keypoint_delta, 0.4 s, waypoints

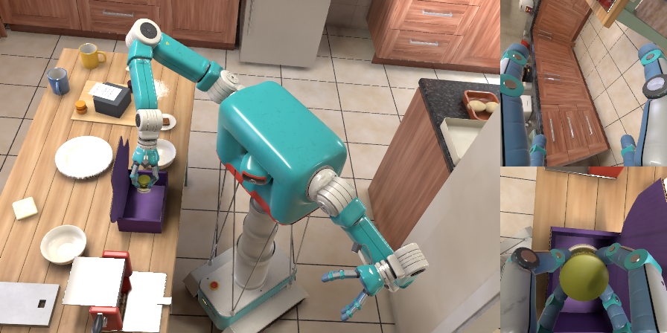R -215 1223 938, -7 89 -44, -78 23 58, 38, tips 0 -25 122, 25 0 123, 0 26 123, -27 0 122. L 345 1124 531, -84 47 -28, -13 33 94, 126, tips 0 73 123, 73 0 123, 0 -73 123, -73 0 123. Base. Camera 2329, 8 76 64, 99 -11 0

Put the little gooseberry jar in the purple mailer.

R486620485467508515498498508t500510496i487500495m497484494r516500494 L500500500
